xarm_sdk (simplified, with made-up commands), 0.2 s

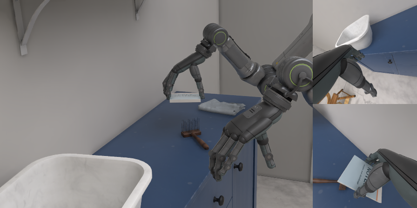R 702 -290 139, 5 13 -99, 97 -24 2, 105, tips 17 -7 148, 25 116 150, 5 116 149, -15 117 145, -33 112 128. L 707 328 145, 0 0 -100, -100 0 0, 114, tips 18 13 147, 25 -124 148, 5 -124 149, -15 -125 145, -33 -123 122. Camera 1033 1193 608, -14 -94 -31, -98 17 -6
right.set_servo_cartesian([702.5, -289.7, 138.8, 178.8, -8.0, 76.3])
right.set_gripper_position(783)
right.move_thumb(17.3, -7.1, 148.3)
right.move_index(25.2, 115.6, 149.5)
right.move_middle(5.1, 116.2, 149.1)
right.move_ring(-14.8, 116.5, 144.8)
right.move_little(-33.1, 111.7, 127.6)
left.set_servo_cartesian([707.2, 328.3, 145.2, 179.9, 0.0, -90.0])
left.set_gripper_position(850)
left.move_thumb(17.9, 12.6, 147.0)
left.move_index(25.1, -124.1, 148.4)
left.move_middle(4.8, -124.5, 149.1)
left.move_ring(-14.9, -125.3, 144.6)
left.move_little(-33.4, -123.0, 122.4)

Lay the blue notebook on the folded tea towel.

right.set_servo_cartesian([666.9, -342.9, 138.8, 175.5, -8.1, 86.2])
right.set_gripper_position(673)
right.move_thumb(17.0, 14.2, 151.2)
right.move_index(25.1, 103.3, 151.3)
right.move_middle(5.1, 109.1, 149.4)
right.move_ring(-14.7, 114.3, 145.0)
left.set_servo_cartesian([707.0, 328.1, 145.4, 179.9, 0.1, -90.0])
